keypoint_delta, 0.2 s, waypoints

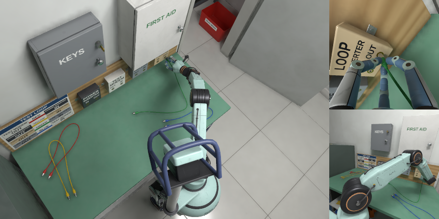R 232 1547 1175, -61 37 71, 23 93 -28, 10, tips 0 -14 146, 11 6 146, -11 6 146. Base. Camera 1677, 12 89 45, 99 -13 0

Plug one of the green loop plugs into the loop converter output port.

R500498502498493502502507498t500525485i470483476m530483476 B499500500
